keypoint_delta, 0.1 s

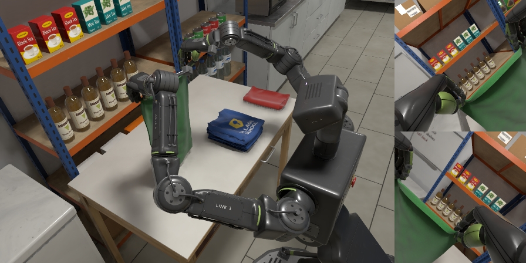R -100 556 1055, -38 91 14, -85 -41 33, 0, tips 17 39 125, 22 53 127, 5 53 126, -12 47 121, -28 49 110. L -232 554 862, -27 91 33, 59 43 -69, 0, tips 14 -45 124, 22 -55 126, 1 -50 126, -13 -47 122, -28 -49 110. Base. Camera 1872, -6 64 77, 100 10 0

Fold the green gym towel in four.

R524498482511504496510506496t503536480i498478490m499490495r500500500l500500500 L525499485506504490506506491t506467481i497520491m503510495r500500500l500500500 B500500500
